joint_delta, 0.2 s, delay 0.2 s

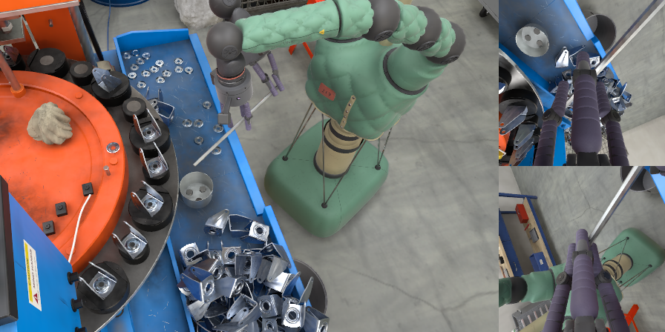R joints -4 20 7 99 34 59 -71, 510 -20 1090, -3 75 -66, 82 -36 -45, 13. L joints -26 60 -3 46 -25 94 -91, 632 -21 1067, -8 17 -98, -86 48 15, 40. Torso joints 186. Camera 1125 430 1940, -40 -33 -85, -71 70 6

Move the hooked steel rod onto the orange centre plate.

R500499500501500499499487 L502494506512500488503500
